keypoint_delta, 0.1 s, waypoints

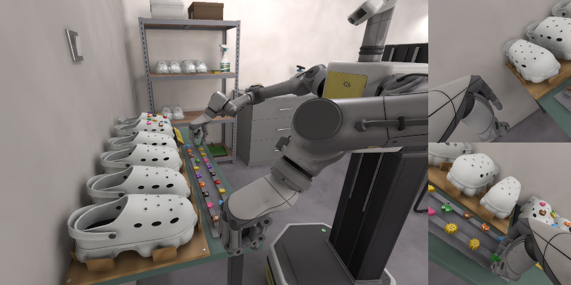R -80 410 970, -2 100 0, -97 -2 -24, 7, tips 16 34 134, 17 67 136, 7 47 80, -11 43 72. L 50 322 285, -1 100 -1, 97 1 26, 15, tips 15 -29 135, 17 -72 135, 7 -47 81, -11 -44 71. Camera 430, 0 39 92, 100 1 0

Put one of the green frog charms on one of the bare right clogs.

R500492500494500498507500501t501511496i502490496m500500496r500500498 L500500500495500499504500502t500500500i500500500m500500500r500501500
